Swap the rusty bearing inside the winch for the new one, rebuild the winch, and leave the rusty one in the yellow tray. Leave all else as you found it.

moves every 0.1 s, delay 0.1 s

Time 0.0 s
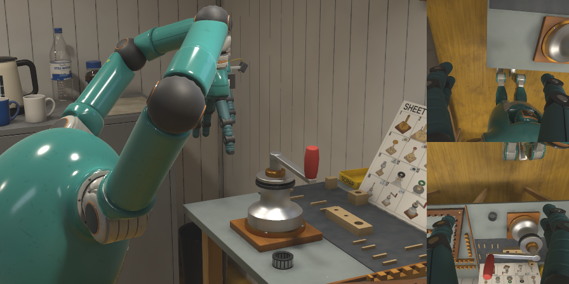C515 R500589589500600500458500591126t500425646i512574647m488574647e486556520 L503598691501600499541499409126t500575645i512426647m488426647e441564726

hold
R500497500e493494500 L500497500e504504502
R499490499e481482500 L499489499e510507505
R498481500500500499500e473470502 L499481499500500499500e513504505
R499475500e470465504 L499475500e513499502
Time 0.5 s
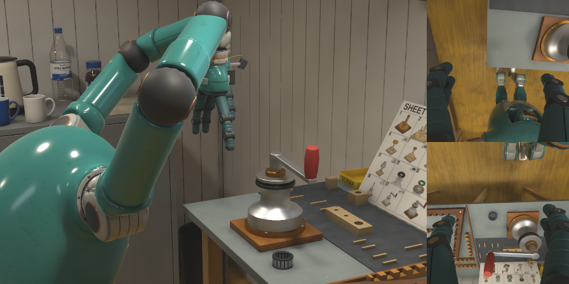C515 R500586588500600500458500591126t500425646i512574647m488574647e482553520 L503595691501600499541499409126t500575645i512426647m488426647e443565727

R499473499e475467505 L499473500e512495499
R500476499e486473503 L500476500e507489497
R501480500e495477501 L501480500e501483497
R502485500e498478500 L501485500e499483498
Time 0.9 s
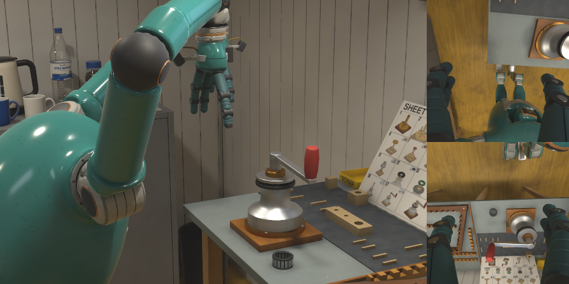C515 R499575588500600500458500591126t500425646i512574647m488574647e472539522 L503583691502600499541498409126t500575645i512426647m488426647e447563727

R502492501e500482499 L501494501500500501500e499487500
R502500501500500501500 L502501501
hold
R500500500
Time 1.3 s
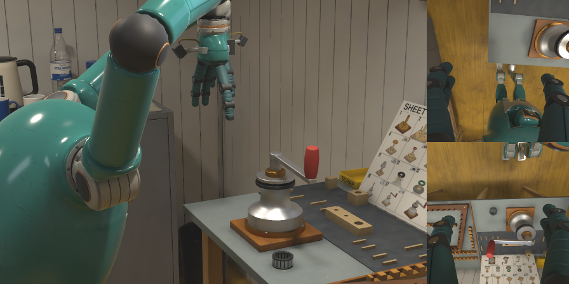C515 R500572589499600500458500591126t500425646i512574647m488574647e472532522 L503581691500600499541499409126t500575645i512426647m488426647e446557727

hold
hold
B500501499
L500500500 B499503495
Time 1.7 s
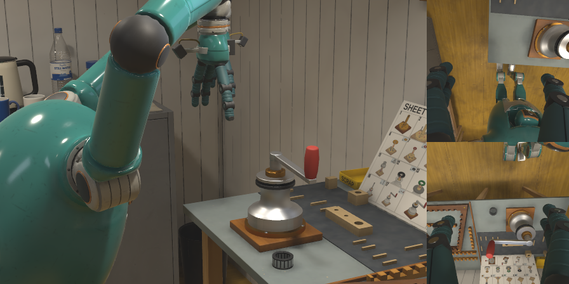C515 R500572589499600500458500591126t500425646i512574647m488574647e472532522 L503581691501600499541499409126t500575645i512426647m488426647e447558727

B498506489
B498510482
B497513476
B496516471
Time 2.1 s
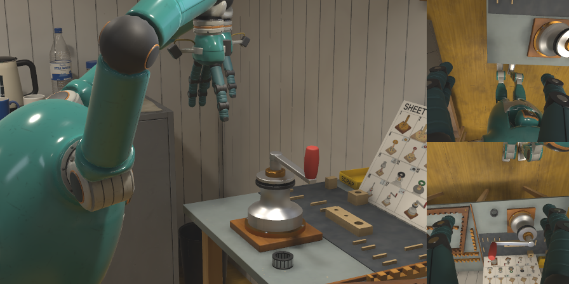C515 R497572587499600500462500593126t500425646i512574647m488574647e468532522 L505581690501600499537499407126t500575645i512426647m488426647e449558727

B496519466
B495522460
B495525455
B494528451
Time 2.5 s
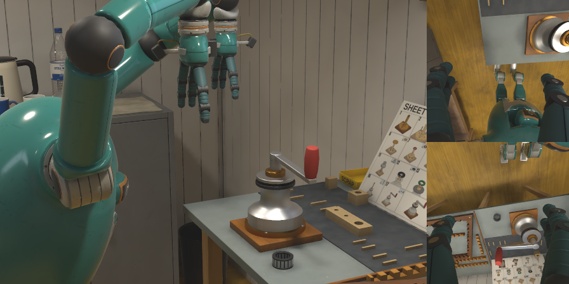C515 R489572585499600500473499596126t500425646i512574647m488574647e454532523 L508581686500600499527499404126t500575645i512426647m488426647e456558729

B494530447
B494532443
B494533440
B493535437
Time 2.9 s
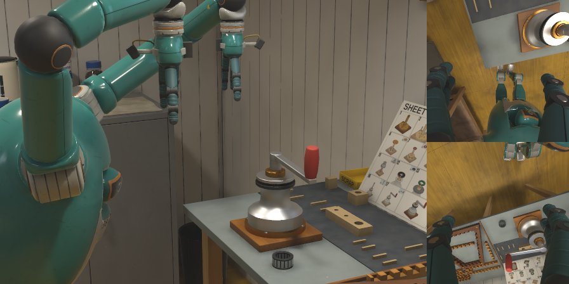C515 R477572584500600501489499599126t500425646i512574647m488574647e433532528 L512581680500600499510499401126t500575645i512426647m488426647e468558731

B493537435
B493538433
L500500501 B493538431
B493539430
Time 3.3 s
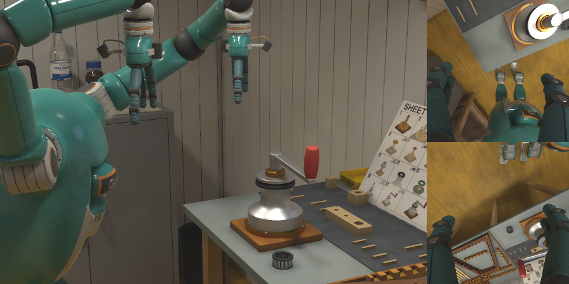C515 R462572585500600501509499600126t500425646i512574647m488574647e408532539 L516581672500600499490499400126t500575645i512426647m488426647e483558731

B493539430
B492539430
B492539431
B493538432
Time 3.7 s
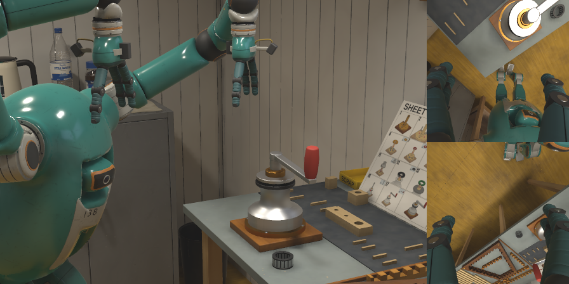C515 R446572589500600501530499595126t500425646i512574647m488574647e384532555 L518581662500600499469499405126t500575645i512426647m488426647e498558727

B493537434
B493536436
B494534439
B494532442
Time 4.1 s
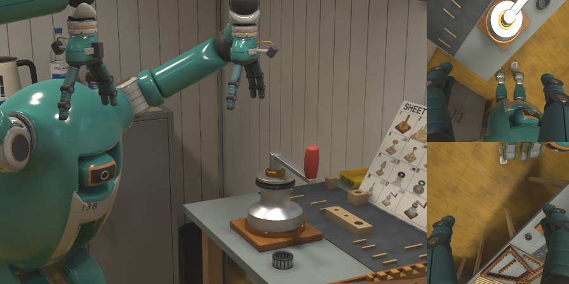C515 R433572596500600501549499587126t500425646i512574647m488574647e365532576 L518581653499600499451499413126t500575645i512426647m488426647e512558721

B494530445
B494528449
B495526454
B495523459
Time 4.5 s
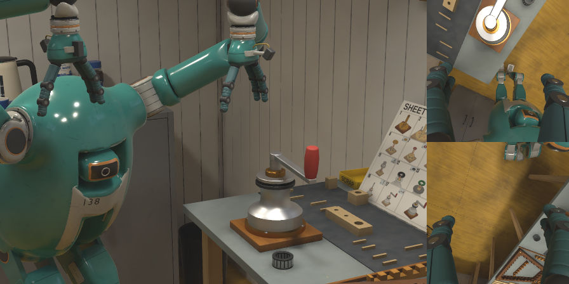C515 R423572603500600501563499578126t500425646i512574647m488574647e352532595 L516581646499600499437499422126t500575645i512426647m488426647e522558713

B495520464
B496517469
B497514474
B498511480
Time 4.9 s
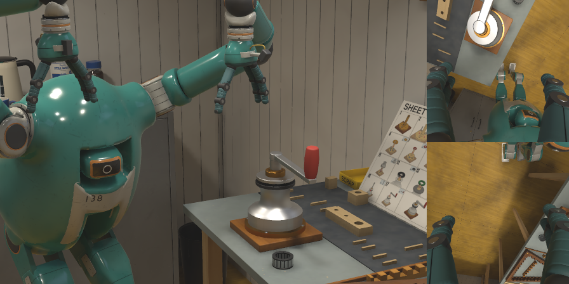C515 R418572608500600500570500571126t500425646i512574647m488574647e346532609 L515581641499600499429499429126t500575645i512426647m488426647e528558707

B498508486
B499504493
hold
hold
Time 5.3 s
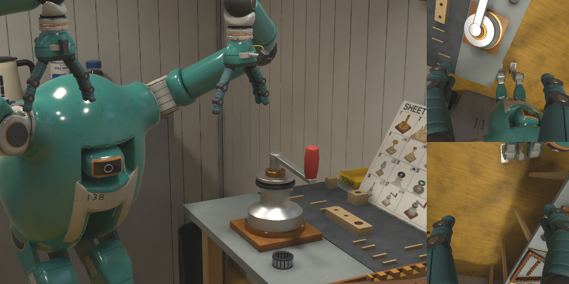C515 R416572611500600500573500568126t500425646i512574647m488574647e344532615 L514581640499600499427499432126t500575645i512426647m488426647e530558704

hold
hold
hold
L505503497500502500500t500493500i500507500m500507500e499498501
